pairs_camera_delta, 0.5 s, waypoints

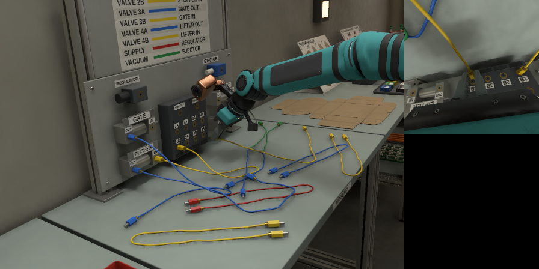R 47 2 1261, -46 65 61, -59 29 -76, 14. Camera 472, -7 -95 -31

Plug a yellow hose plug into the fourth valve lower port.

position x=-24 y=-7 z=+23 rotation rx=-0.4 ry=+0.2 rz=-0.7 grip=-14
